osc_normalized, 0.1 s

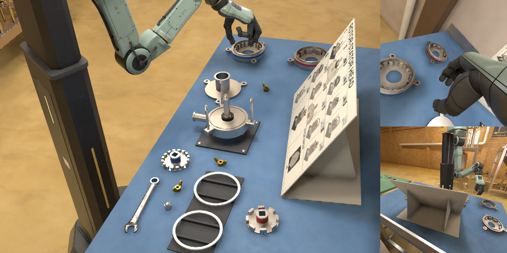R 545 -77 144, -1 0 -100, 77 -63 0, 47, tips 19 23 148, 31 90 150, 8 90 150, -13 48 80. Base. Camera -520 -1422 1110, 40 67 -62, 81 -57 -9

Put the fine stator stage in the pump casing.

[0.103, 0.094, -0.052, -0.001, 0.001, 0.090, 0.17, 0.000, 0.000, 0.000, 0.000, 0.000, 0.000, 0.000, 0.000, 0.000, 0.000, 0.000, 0.000, 0.000, 0.000, 0.000]
